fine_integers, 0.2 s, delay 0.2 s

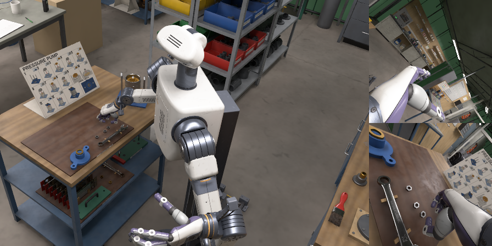R 259 -532 43, -2 -9 -100, 95 -32 0, 15, tips 17 26 107, 17 68 107, 6 43 74, -10 40 66, -21 39 60. L 291 477 592, 74 -65 16, -66 -75 3, 96, tips 15 12 123, 21 -106 124, 4 -106 125, -13 -107 122, -28 -104 102. Base. Camera 437 986 1324, -29 -72 -63, -95 29 11
25856,-53159,4270,25093,17938,-1071,1475,1692,2585,10658,1739,6807,10740,571,4312,7371,-976,3998,6641,-2134,3906,5996,29124,47731,59212,16412,-5934,19012,9600,1503,1196,12309,2112,-10564,12424,399,-10618,12530,-1256,-10691,12154,-2815,-10436,10223,0,0,0

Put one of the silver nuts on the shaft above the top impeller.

25871,-53208,2444,25014,18068,-1074,1460,1708,2589,10589,1661,6785,10723,566,4316,7384,-976,3998,6649,-2115,3908,6006,29119,47711,59216,16417,-5936,19012,9600,1502,1196,12310,2112,-10563,12425,399,-10616,12531,-1257,-10691,12154,-2816,-10435,10223,-6,-2,-1
